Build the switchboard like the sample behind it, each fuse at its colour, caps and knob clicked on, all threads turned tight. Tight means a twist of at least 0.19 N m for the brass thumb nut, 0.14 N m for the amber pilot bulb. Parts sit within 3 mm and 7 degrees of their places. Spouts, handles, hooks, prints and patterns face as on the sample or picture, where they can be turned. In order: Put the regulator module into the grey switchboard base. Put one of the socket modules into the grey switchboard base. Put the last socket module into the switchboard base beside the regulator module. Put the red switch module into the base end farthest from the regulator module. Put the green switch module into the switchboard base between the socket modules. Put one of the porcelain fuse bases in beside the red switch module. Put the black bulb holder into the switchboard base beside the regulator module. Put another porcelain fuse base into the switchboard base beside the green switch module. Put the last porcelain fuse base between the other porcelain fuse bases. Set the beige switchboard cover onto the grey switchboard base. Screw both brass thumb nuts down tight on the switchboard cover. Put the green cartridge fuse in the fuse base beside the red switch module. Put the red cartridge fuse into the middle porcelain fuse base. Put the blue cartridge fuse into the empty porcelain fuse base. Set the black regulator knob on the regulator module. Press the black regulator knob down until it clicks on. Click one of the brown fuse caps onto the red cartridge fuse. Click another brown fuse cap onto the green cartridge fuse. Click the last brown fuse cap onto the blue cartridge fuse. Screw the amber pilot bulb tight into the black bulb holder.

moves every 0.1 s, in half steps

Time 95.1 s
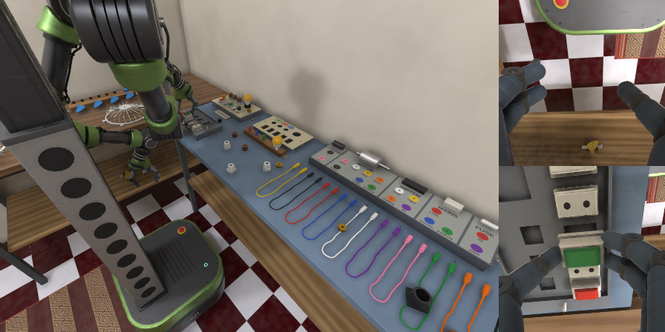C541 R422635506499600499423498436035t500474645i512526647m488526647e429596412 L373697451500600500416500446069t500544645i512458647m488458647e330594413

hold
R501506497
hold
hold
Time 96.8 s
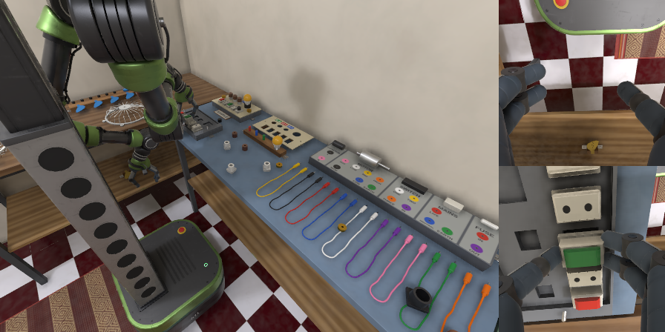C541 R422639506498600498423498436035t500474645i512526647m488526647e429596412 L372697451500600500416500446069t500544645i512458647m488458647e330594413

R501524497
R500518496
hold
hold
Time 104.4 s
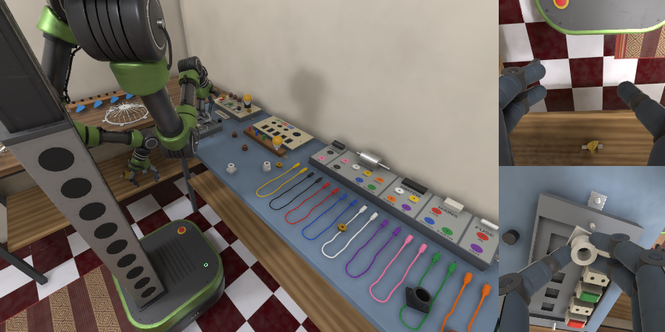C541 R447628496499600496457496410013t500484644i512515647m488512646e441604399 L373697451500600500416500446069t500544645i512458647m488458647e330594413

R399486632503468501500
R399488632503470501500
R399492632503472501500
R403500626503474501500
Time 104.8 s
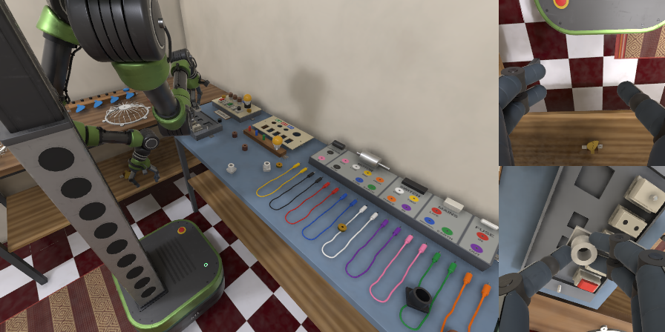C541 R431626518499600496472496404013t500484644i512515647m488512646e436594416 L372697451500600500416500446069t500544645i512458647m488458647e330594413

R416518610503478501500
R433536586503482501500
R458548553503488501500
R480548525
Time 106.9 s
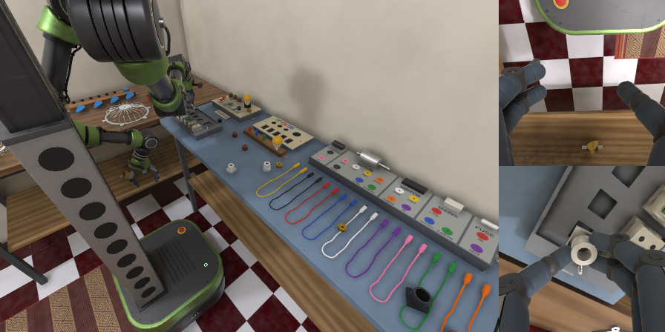C541 R421635532499600497482497402013t500484644i512515647m488512646e431582429 L372697451500600500416500446069t500544645i512458647m488458647e330594413

hold
R499504498497506499500
R499508498497510497500
R499514498494516496500
R499518498494516496500
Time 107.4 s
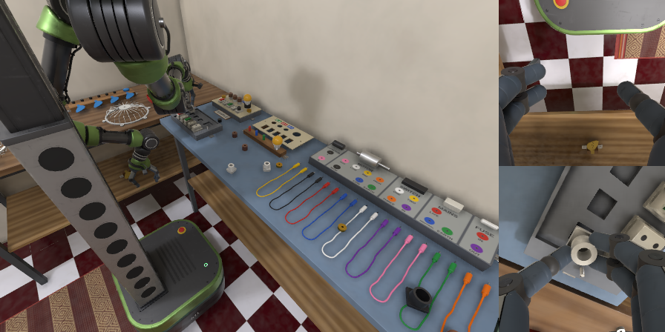C541 R421636532500600495477495403013t500484644i512515647m488512646e430581430 L372697451500600500416500446069t500544645i512458647m488458647e330594413

R499522498495514498500
R499524498
R499524496
R500522496
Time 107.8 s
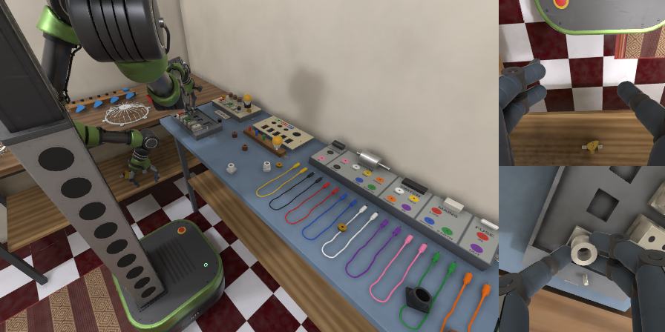C541 R421640532500600493472493404013t500484644i512515647m488512646e429579432 L372697451500600500416500446069t500544645i512458647m488458647e330594413

R500514496
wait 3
Rt500509497i500489496m500494498
Rt500503499i500496499m500498499
Rt500499500i500501500m500501500
Rt500498500i500502500m500502500
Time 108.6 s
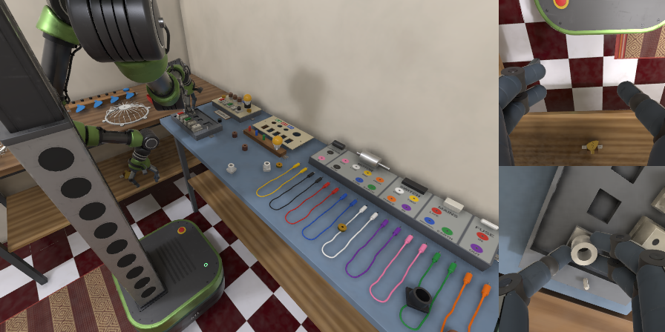C541 R421641532500600493472493404016t500482645i512517647m488514646e429578433 L372697451500600500416500446069t500544645i512458647m488458647e330594413

Rt500497500i500503500m500503500
Rt500496500i500504500m500504500
Rt500487500i500514499m500516500
Rt500480501i500520500m500525500
Rt500483501i500518500m500521500
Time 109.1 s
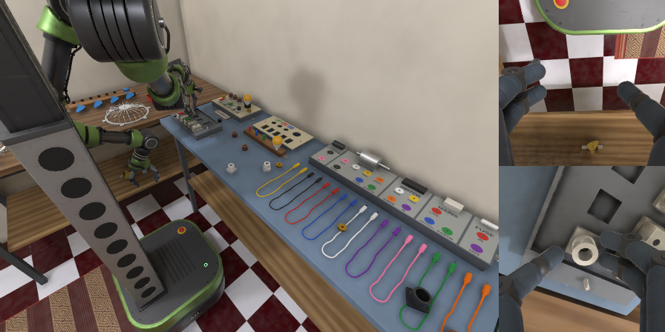C541 R421642532500600493472493404041t500470645i512529647m488528647e429578433 L372697451500600500416500446069t500544645i512458647m488458647e330594413

Rt500489500m500512500
R498502494t500493500m500507500
Rt500493500m500507500
Rt500493500
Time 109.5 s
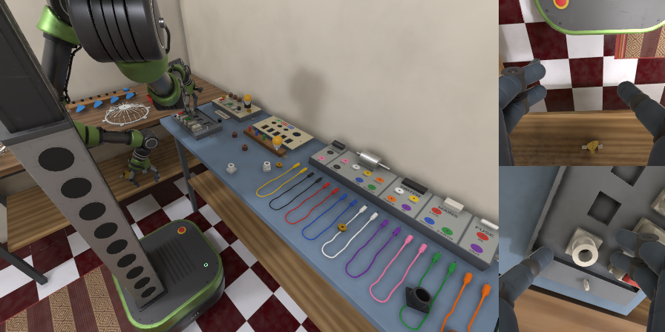C541 R421641532500600493472493404057t500463645i512540647m488535646e429578433 L373697451500600500416500446069t500544645i512458647m488458647e330594413

Rt500492501m500508501
Rm500509501
Rt500491501m500510501
Rt500491500m500510501
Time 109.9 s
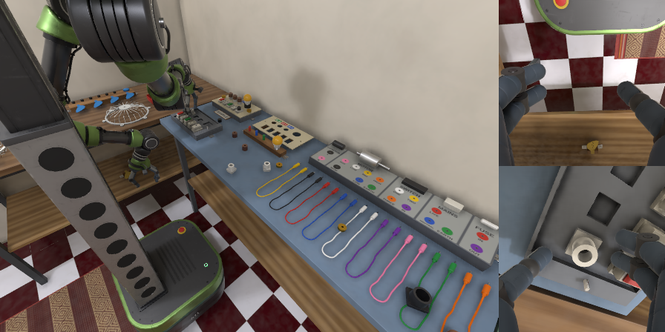C541 R422641532501600493472493404059t500462646i512540647m488536646e429578433 L373697451500600500416500446069t500544645i512458647m488458647e330594413

Rt500491500m500511501
Rt500490500m500511500
Rm500511500
Rt500490500m500512500
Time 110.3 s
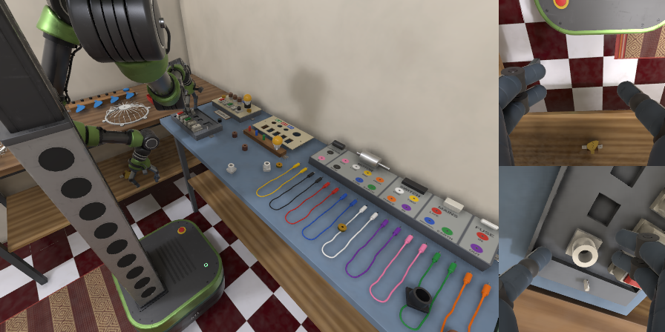C541 R422641532500600493472493404060t500461645i512540647m488537647e429578433 L373697451500600500416500446069t500544645i512458647m488458647e330594413

hold
R494502496t500489500m500513500
R494486496
R497470493t500489500m500513500
R511460474500502500500t500494500m500513500
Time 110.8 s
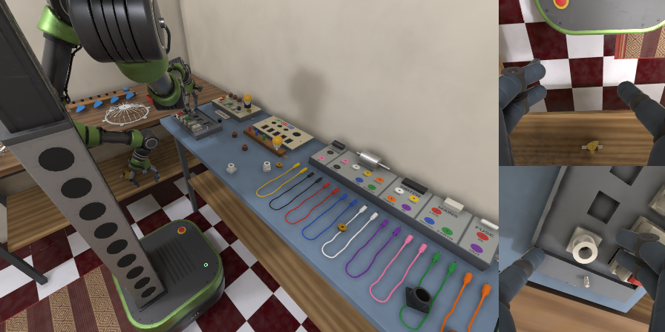C541 R421639532500600493472493404072t500452646i512540647m488543647e429578433 L373697451500600500416500446069t500544645i512458647m488458647e330594413

R532458449500508500500t500505500m500508500
R562466416502514499500t500507500m500499500
R582476391502520499500t500506500m500492500
R596488372500524500500m500491500
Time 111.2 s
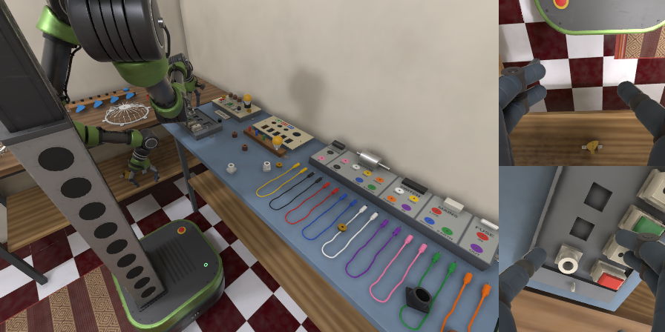C541 R428634522500600494466494406069t500457646i512540647m488547647e433589423 L372697451500600500416500446069t500544645i512458647m488458647e330594413

R601496364500526500500t500502500m500493500
R604500360500528500500
R606500360499528498500
R606500360499530498500
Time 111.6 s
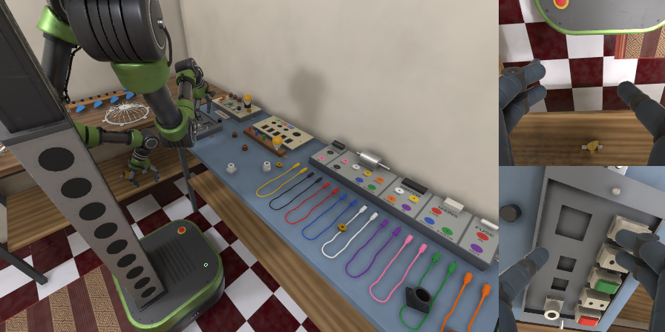C541 R445633502499600495453495412064t500459646i512540647m488540647e440601405 L373697451500600500416500446069t500544645i512458647m488458647e330594413

R606500360497532499500
R604502360498534501500
R604502360498534501500
R604502360500534500500
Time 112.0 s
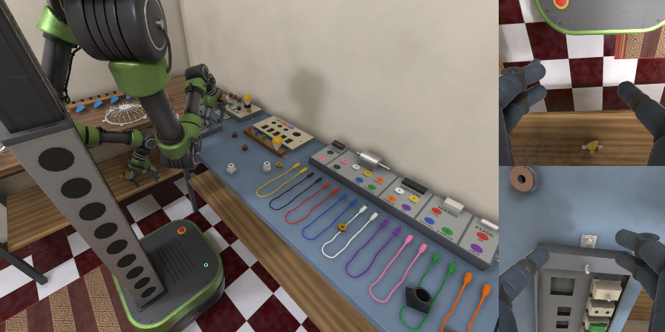C541 R461633480497600495439494421064t500459646i512540647m488540647e444608388 L373697451500600500416500446069t500544645i512458647m488458647e330594413

R604502360499536498500
R604502360499536498500
R605502362499538498500
R605502362499538498500
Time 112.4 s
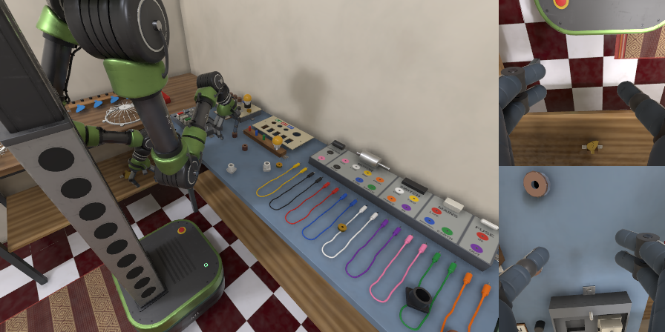C541 R477633459497600496425495434064t500459646i512540647m488540647e445611372 L373696451500600500416500446069t500544645i512458647m488458647e330594413

R605502362499540498500
R605502362499540498500
R605502362499540498500
R605502362499540498500
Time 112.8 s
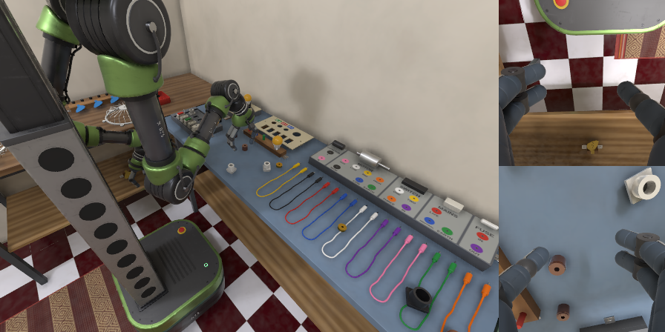C541 R494633438496600497413495452064t500459646i512540647m488540647e441611361 L373696451500600500416500446069t500544645i512458647m488458647e330594413

R605502362499540498500
R605502362499540498500
R605502362499540498500
R606502360499542496500
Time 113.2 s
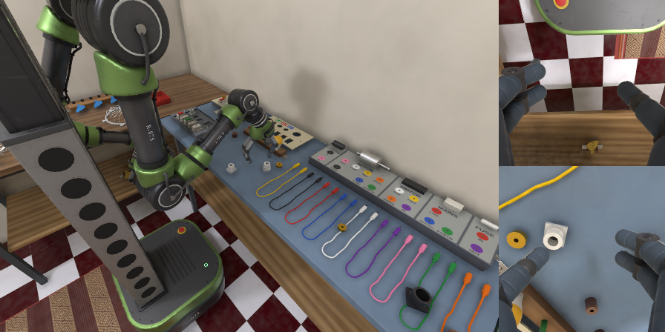C541 R510633417495600498404495471064t500459646i512540647m488540647e437611357 L373696451500600500416500446069t500544645i512458647m488458647e330594413

R607502362499542496500
R606502360499546496500
R607502362499548498500
R607502362499550498500
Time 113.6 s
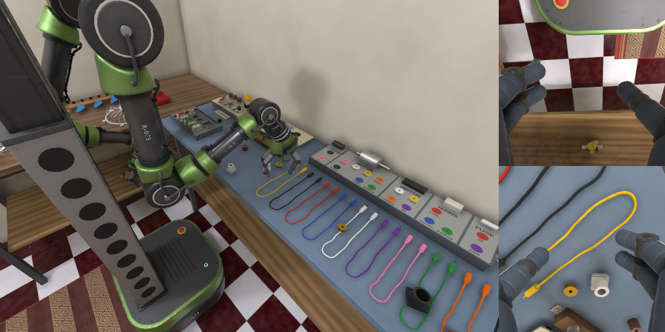C541 R526633396496600499400495495064t500459646i512540647m488540647e438611360 L373696451500600500416500446069t500544645i512458647m488458647e330594413

R607502362499550498500
R606502360499548498500
R608500359499544498500
R608500359499540496500
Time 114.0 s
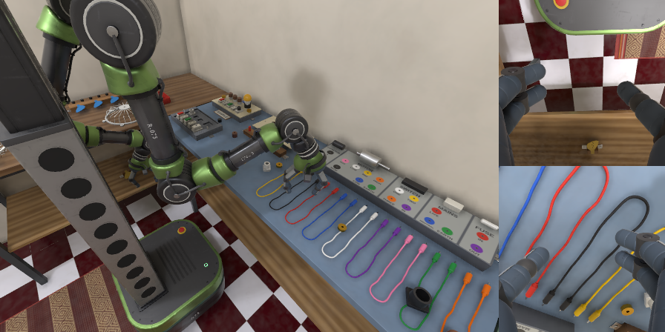C541 R543633375496600501402495521064t500459646i512540647m488540647e448611363 L373696451500600500416500446069t500544645i512458647m488458647e330594413

R608500359499538496500
R606500360499536496500
R606500360499534498500
R607500362499530498500
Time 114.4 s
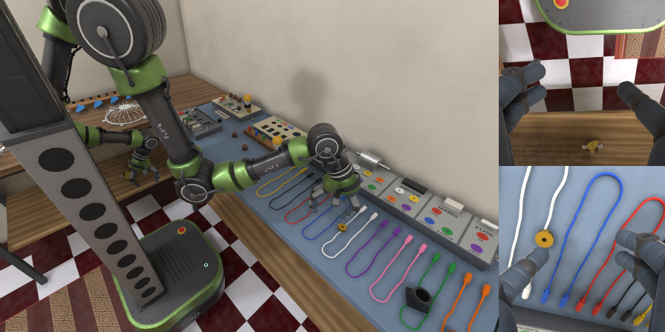C541 R559633353497600502408496539064t500459646i512540647m488540647e463609361 L373696451500600500416500446069t500544645i512458647m488458647e330594413

R609500361497528499500
R607500362497526499500
R606498360497524499500
R605498362499522498500
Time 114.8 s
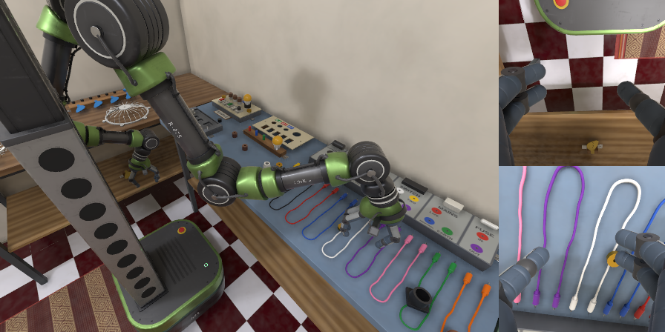C541 R576633332497600502415496552064t500459646i512540647m488540647e480603355 L373696451500600500416500446069t500544645i512458647m488458647e330594413

R605498362499520496500
R604500365499518496500
R596502372499518496500
R578504397499514498500
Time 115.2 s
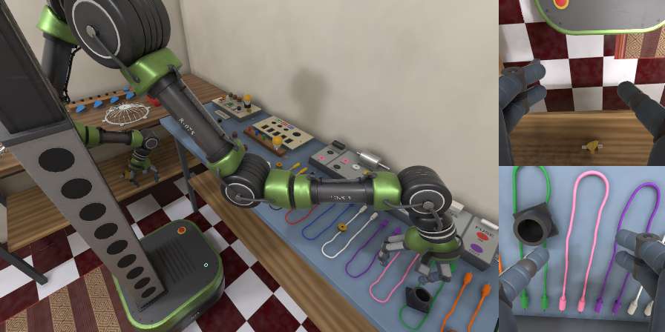C541 R592633311497600502421497561064t500459646i512540647m488540647e496592345 L373696451500600500416500446069t500544645i512458647m488458647e330594413

R556508424499512498500
R533506457
hold
hold
